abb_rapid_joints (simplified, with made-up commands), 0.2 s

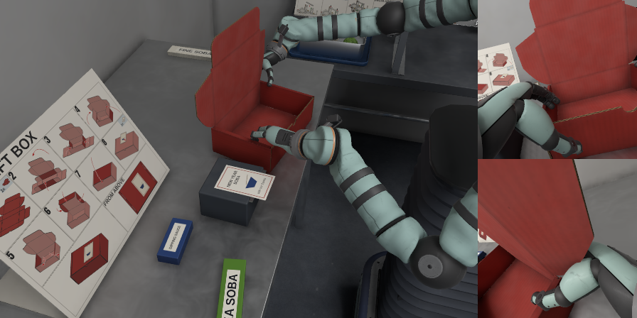R joints 56 36 -37 45 132 -65 29, 632 -157 867, -26 88 -40, 94 13 -32, 53, tips 19 6 105, 18 71 105, 3 72 105. L joints 25 27 -28 109 30 -55 71, 534 76 871, 28 -55 -79, -95 -5 -31, 65, tips 13 0 104, 18 -78 105, 4 -78 105. Torso joints 245. Base. Camera 366 887 1556, 22 -71 -67, -96 -29 -1
T_ROB_R: MoveAbsJ [55.8,35.7,-37.0,45.0,132.2,-65.1,28.8], v10, fine, tool0;
T_ROB_R: g_MoveTo 53.0;
T_ROB_R: Set_thumb [18.9,6.0,104.7];
T_ROB_R: Set_index [17.7,71.4,105.1];
T_ROB_R: Set_middle [3.0,71.7,105.1];
T_ROB_L: MoveAbsJ [25.1,27.2,-27.9,108.7,30.0,-55.1,71.0], v10, fine, tool0;
T_ROB_L: g_MoveTo 65.0;
T_ROB_L: Set_thumb [12.7,-0.1,104.5];
T_ROB_L: Set_index [17.7,-77.6,105.3];
T_ROB_L: Set_middle [3.6,-77.9,105.0];
Set_torso [245.1];
Set_base [0.0,0.0,0.0];

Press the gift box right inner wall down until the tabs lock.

T_ROB_R: MoveAbsJ [56.1,35.2,-37.0,43.7,132.4,-66.2,27.7], v30, fine, tool0;
T_ROB_R: g_MoveTo 78.8;
T_ROB_R: Set_thumb [3.9,-14.0,99.7];
T_ROB_R: Set_index [17.7,77.3,104.9];
T_ROB_R: Set_middle [3.1,78.0,105.0];
T_ROB_L: MoveAbsJ [25.2,27.2,-28.0,108.6,30.0,-55.2,71.0], v10, fine, tool0;
T_ROB_L: g_MoveTo 64.9;
T_ROB_L: Set_thumb [12.9,-0.2,103.9];
T_ROB_L: Set_index [17.6,-77.8,105.3];
T_ROB_L: Set_middle [3.5,-77.9,105.8];
